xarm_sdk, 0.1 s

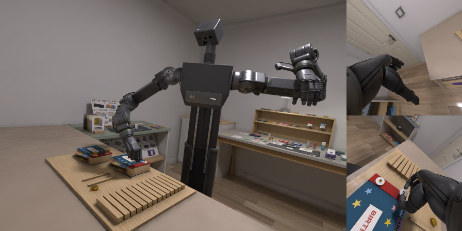R 382 -242 77, -9 -1 -100, 42 91 -5, 8, tips 14 25 90, 15 54 91, 5 38 54, -9 36 48, -18 35 44. L 396 360 419, 0 0 -100, -100 0 0, 81, tips 13 10 103, 18 -89 104, 3 -90 105, -11 -90 102, -24 -88 86. Base. Camera 1102 124 400, -96 -27 -12, -29 95 10
right.set_servo_cartesian([381.9, -242.2, 77.2, -177.3, -4.2, 154.9])
right.set_gripper_position(84)
right.move_thumb(14.1, 25.1, 90.4)
right.move_index(14.7, 53.9, 91.2)
right.move_middle(5.1, 37.5, 54.1)
right.move_ring(-8.9, 35.7, 47.9)
right.move_little(-18.2, 34.7, 43.7)
left.set_servo_cartesian([395.6, 360.4, 419.0, 179.9, 0.0, -90.0])
left.set_gripper_position(850)
left.move_thumb(12.6, 10.4, 103.3)
left.move_index(17.7, -89.1, 104.2)
left.move_middle(3.3, -89.6, 105.2)
left.move_ring(-10.5, -90.1, 102.1)
left.move_little(-23.6, -87.9, 85.7)
base.move(0.0, 0.0, 0.0)

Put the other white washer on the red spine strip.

right.set_servo_cartesian([381.1, -241.6, 75.9, -175.6, -7.1, 154.7])
right.set_gripper_position(0)
right.move_thumb(14.7, 28.9, 88.8)
right.move_index(14.9, 50.1, 89.7)
right.move_middle(5.1, 37.5, 54.0)
right.move_ring(-9.1, 35.9, 47.7)
right.move_little(-17.7, 33.9, 44.5)
left.set_servo_cartesian([395.7, 360.6, 418.9, 179.9, 0.0, -90.0])
base.move(0.0, 0.1, 0.0)
